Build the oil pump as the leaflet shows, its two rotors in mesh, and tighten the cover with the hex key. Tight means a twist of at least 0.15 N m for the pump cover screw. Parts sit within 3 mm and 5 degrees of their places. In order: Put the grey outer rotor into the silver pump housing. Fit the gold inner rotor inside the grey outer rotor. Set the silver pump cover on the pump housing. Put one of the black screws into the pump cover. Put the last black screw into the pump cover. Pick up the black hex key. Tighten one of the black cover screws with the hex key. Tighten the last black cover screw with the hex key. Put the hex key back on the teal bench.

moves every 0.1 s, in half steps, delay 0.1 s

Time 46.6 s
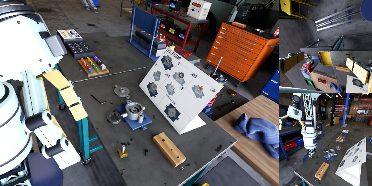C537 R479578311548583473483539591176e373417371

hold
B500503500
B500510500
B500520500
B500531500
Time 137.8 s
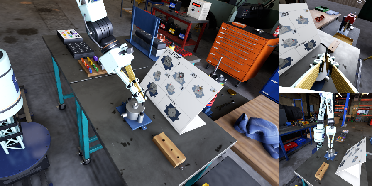C537 R519616402563571468457497410005e412451436

R474510533496462498500
R472512537498462500500
R470512538502462500500
R470512538504462502500
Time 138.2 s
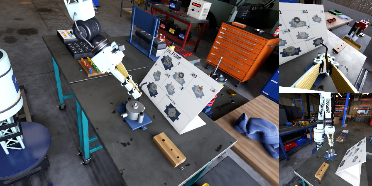C537 R513618409570569483482494402005e410450431

R468512538506460502500
R468512540508460502500
R472514535508464502500
R475516529508468504500
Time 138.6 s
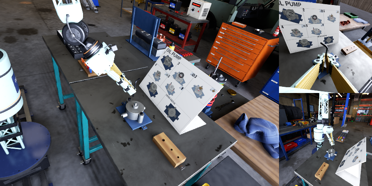C537 R507620417571570503508497400005e408450424

R483520519506478502500
R492528508506488502500
R498524504
hold
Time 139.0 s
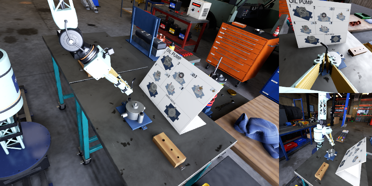C537 R505624419570570513518500402005e410453419

hold
hold
hold
hold
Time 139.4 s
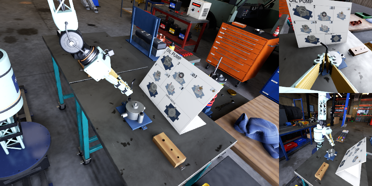C537 R505625419570570513518500402005e410453419

R500506500500500502500
R500510500500498504500
R500512500
R500510500
R500508500
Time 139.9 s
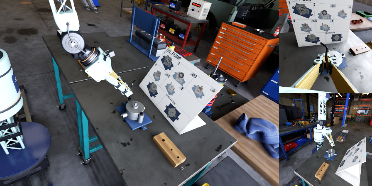C537 R505627419568572514519501402005e412454418

R500506500500504500500
R498504502500516500500
R498504506500530502500
R500504508500536504500
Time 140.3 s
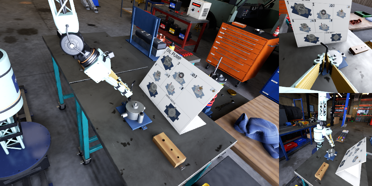C537 R505627419570570508511501401005e413454423

R500506508500538504500
R500506506502538502500
R500508506502534502500
R500508504502520502500
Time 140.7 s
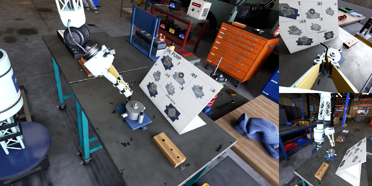C537 R505627421570571488483500401005e415454436

R500508502502508502500
hold
hold
R500506502500516504500
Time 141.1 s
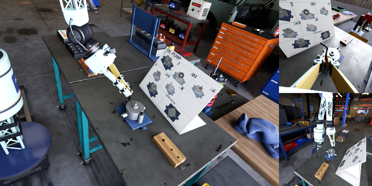C537 R505627421569571485477501403005e415454438

R502504504500532504500
R502504508498538502500
R502504506500538500500
R502504506502538500500
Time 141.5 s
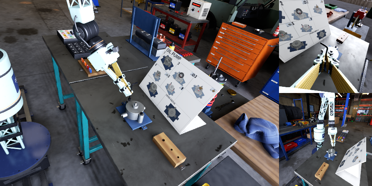C537 R505627422563571470457500410005e417455449

R502504504502538500500
R502504504500538498500
R502506504500538498500
R502508504500528498500
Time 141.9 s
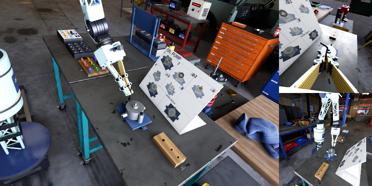C537 R506627423551572453433500426005e420457460

hold
hold
hold
R500504498504506504500
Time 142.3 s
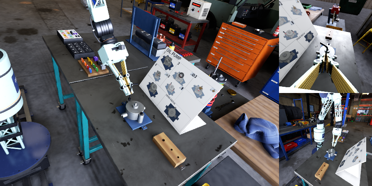C537 R506628423549570449427501432005e421458461

R500502500502510502500
R502502502500516500500
R502502502500522498500
R502502502500528500500
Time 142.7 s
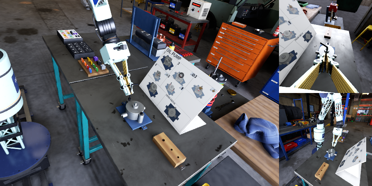C537 R506627423543572445421500439005e422460464

R502502502498528498500
R502504502498528496500
R502502502498526496500
R504502502500524500500
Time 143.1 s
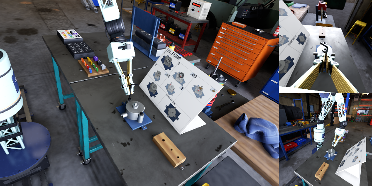C537 R507628424530572437409500458005e426464468

R502502500500522498500
R502502500500516496500
R500504500500510498500
hold
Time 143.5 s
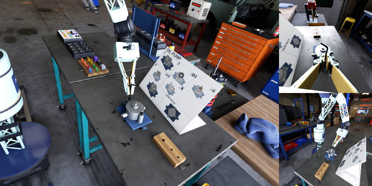C537 R508628424520572433404500472005e429468470

R500502500500502500500
hold
hold
R500500500500500500522
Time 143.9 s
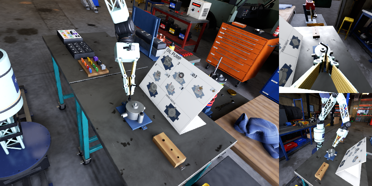C537 R508629424520572433404501473005e429468470

hold
hold
hold
hold
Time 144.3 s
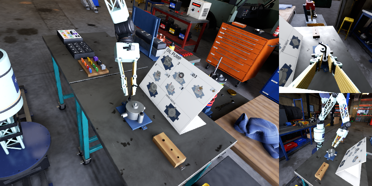C537 R508629424520572433404501473028e429468470

hold
R498496504500500500504
R495492514
R485482525500498500519
R474468533498492500500
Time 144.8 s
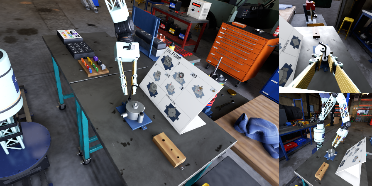C537 R507627426520572433404501473036e427466472

R457452524498482500525
R444440503498474502500
R445444479500472502520
R462454466500478502500
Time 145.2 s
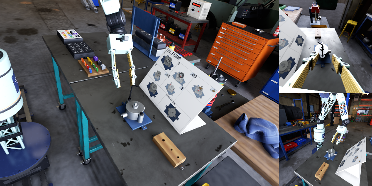C537 R498617429530570435409500458070e413453470

R484470465500486502500
R502484470
R509494480
R507498490
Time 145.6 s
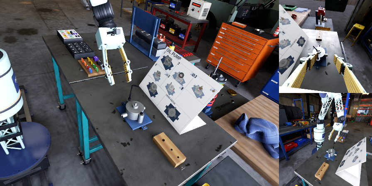C537 R495611423536571439413500450076e408448465

R502498498
hold
hold
R510500503
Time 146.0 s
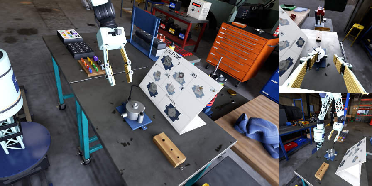C537 R495611422535571439413500451076e408448465

R520500505
R532502498
R537500486
R535500470
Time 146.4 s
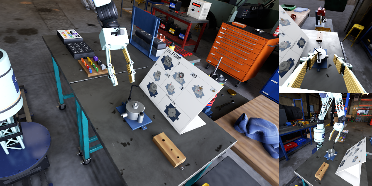C537 R500611422535571438413500451076e411451464

R526500461
R512500455
R496500456
R478498463
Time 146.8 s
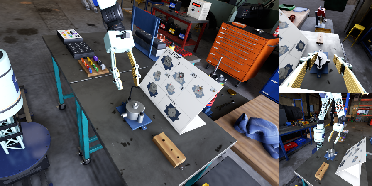C537 R505611414534571439413499451076e412451459

R467498476
R462500494
R458502510
R463502526
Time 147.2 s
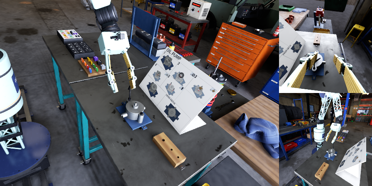C537 R498611410536571439413501450076e409448457

R472500537
R486502545
R502502546
R518502537
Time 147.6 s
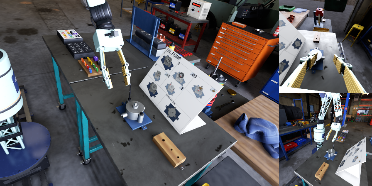C537 R493611418536570439413501450076e407448463

R531500526
R538502508
R542502492
R539500476
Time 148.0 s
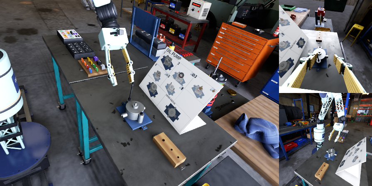C537 R499611422534571438413499451076e411451465

R530500464
R516502455
R500502454
R484500461
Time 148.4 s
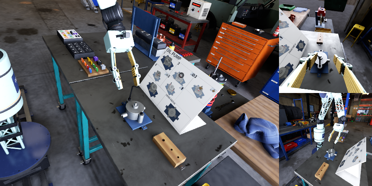C537 R505612414534571438413499451076e413451459

R471498471
R461498488
R458500504
R463502522
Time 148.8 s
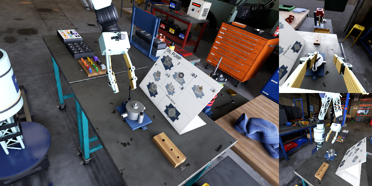C537 R498611410535571439413500450076e409449457

R470502534
R482502543
R496502546
R514502539
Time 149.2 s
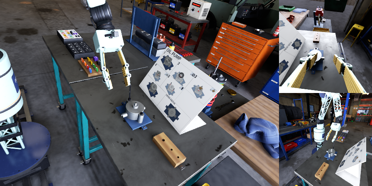C537 R493611417536570439413501450076e408448463

R528500531
R537502514
R542500498
R539502480
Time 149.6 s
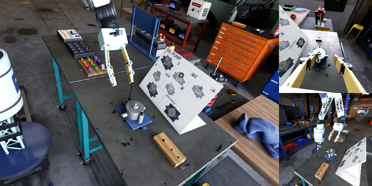C537 R499612422534571438413499451076e411451465

R532500468
R520500457
R506500454
R488500459
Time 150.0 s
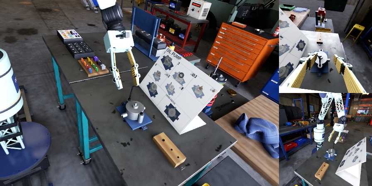C537 R505612415534571438413499451076e413452460

R476500467
R463500484
R458500498
R459500518
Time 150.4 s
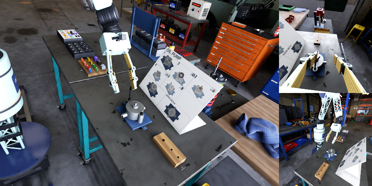C537 R499612410535571439413500450076e410449457

R465502530
R478502541
R492502544
R510502542
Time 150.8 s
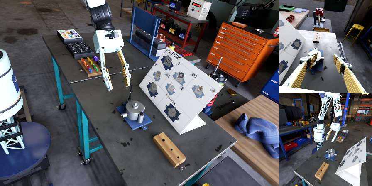C537 R493612416536570439413501450076e408448462

R524502533
R535500520
R542500504
R541502486
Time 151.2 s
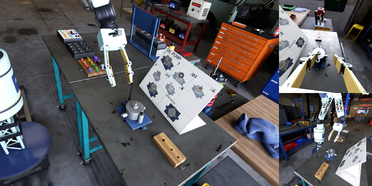C537 R498612422534571438413500451076e411450465

R537502472
R524500459
R510500453
R492500456
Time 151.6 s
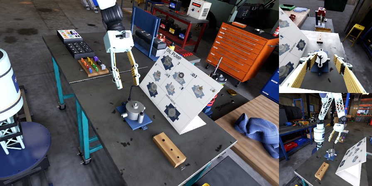C537 R505612416534571438413499451076e413452460

R478500465
R467500480
R462500494
R458500510
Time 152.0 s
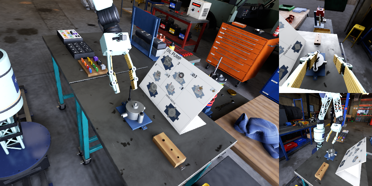C537 R500612410535571439413500450076e410449457

R461500526
R474500539
R486502545
R506502544
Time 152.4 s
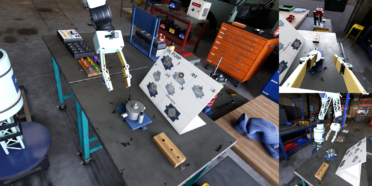C537 R493612416536570439413501450076e408448462

R520502537
R529502525
R533502512
R532502502
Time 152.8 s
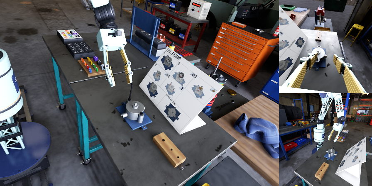C537 R497612422535570438413500451076e410450465

R528502499
R522504493
R518504491
R514504491
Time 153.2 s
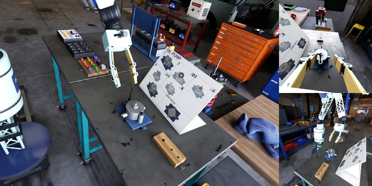C537 R502613422534571438413499451076e413452465

R508502494
R504502496
hold
hold
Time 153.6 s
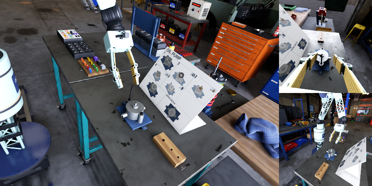C537 R504613421535571439413500451076e413452464

hold
R504502494
R505502490
R507502488
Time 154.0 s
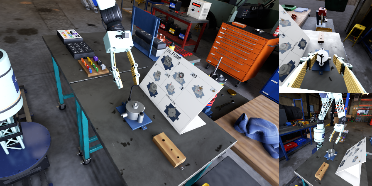C537 R504613421535571439413500450076e414452463

R505502488
hold
hold
R502502494
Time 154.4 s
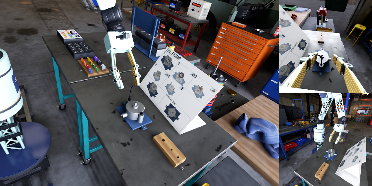C537 R505613419535571439413500450076e414452463

hold
hold
R502502492
R501502488
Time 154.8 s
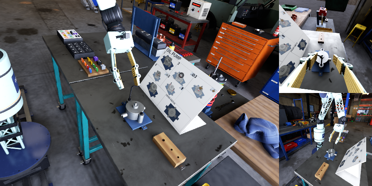C537 R505613419536571439414500450076e414452462

R501502486
R501502486
hold
hold
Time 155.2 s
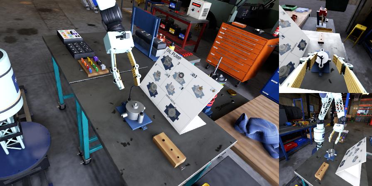C537 R505613418536571440414500449076e413452462

hold
hold
R494504500
R489504511498504500495
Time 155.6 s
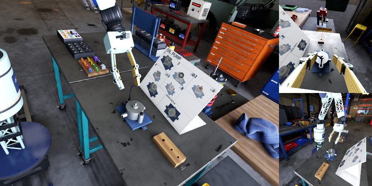C537 R505612418536571439414501449077e413452462

R483506525498506500500
R486510537498510502486
R498516544498520502500
R510524548496528502485
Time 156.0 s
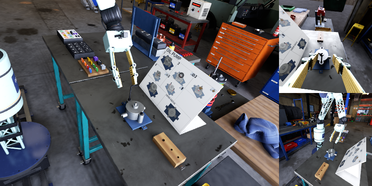C537 R502614425532570436410501456063e415454468

R517532549498534502500
R516532547500534500482
R516538531502530500500
R515544515502524500485
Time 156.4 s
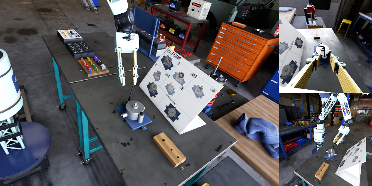C537 R506621434515570430402500479036e426466477

R508536496502514500500
R505524486
R499510488
R500504496
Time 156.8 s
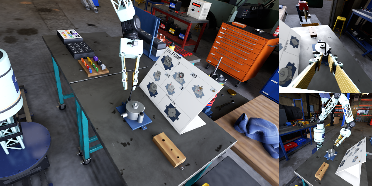C537 R507627433510571430401499486028e431471477

hold
hold
R502502498500496500500
R500502492500492500500
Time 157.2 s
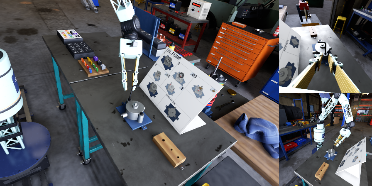C537 R507627433511571430401500484028e431471476

R499504484500486500500
R499506478500482500500
R501508478500484500500
R501508478500488500500
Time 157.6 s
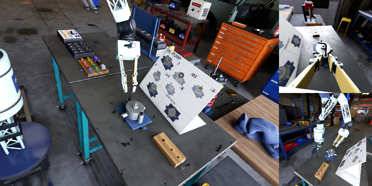C537 R507628429518571432404499473028e430469474

R501506480
R501504484
R502502492
hold
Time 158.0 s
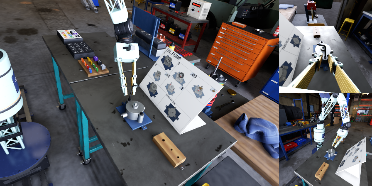C537 R507629426520571432404500471028e430469471

hold
R502500500500500500472
hold
R500500500
hold
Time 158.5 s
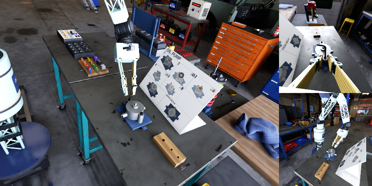C537 R508629425520571432404500471013e430469471

hold
hold
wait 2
R500492500
R500484500
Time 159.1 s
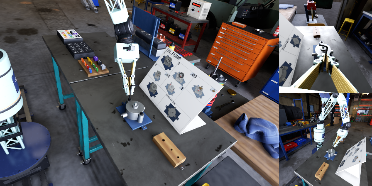C537 R508629425520571432404500471006e430469471

R500474500
R498470500502498498500
R490476501508492498500
R482488501516484495500
